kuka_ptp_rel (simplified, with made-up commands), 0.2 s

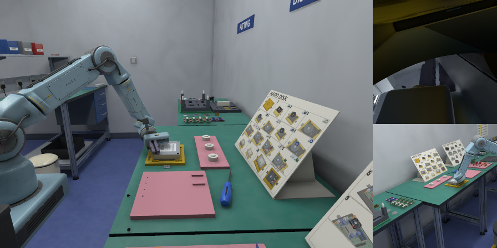R joints 33 56 -9 100 -79 95 -53, 293 -398 872, -89 -32 -32, 33 -94 1, 5. Torso joints 505. Base. Camera -508 -496 1219, 96 -3 -29, -3 -100 0

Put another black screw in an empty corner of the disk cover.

PTP_REL {A1 -0.02, A2 -0.04, A3 0.00, A4 0.05, A5 0.00, A6 0.00, A7 0.03}
GRIP(0.0)
